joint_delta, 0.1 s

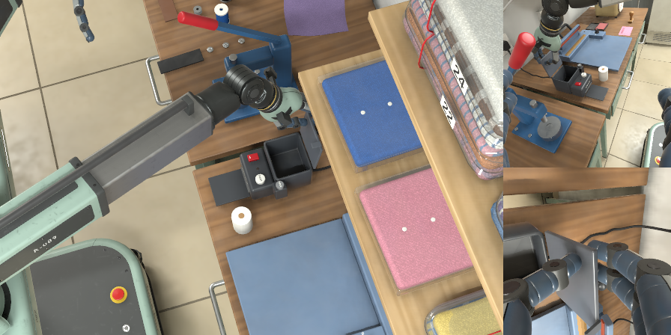R joints -23 83 221 -15 -55 29, 761 84 912, 52 0 -85, 85 0 52, 5, tips 0 -14 145, 12 8 148, -12 8 148. L joints 52 91 44 68 -114 -19, 440 332 1114, 42 -83 -35, -91 -39 -16, 126, tips 0 75 145, 12 -74 147, -12 -74 147. Torso joints 686. Camera 496 -715 2488, 7 42 -91, 96 -28 -6

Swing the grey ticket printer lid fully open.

R505503513511488490495t500502499i500495497m500495497
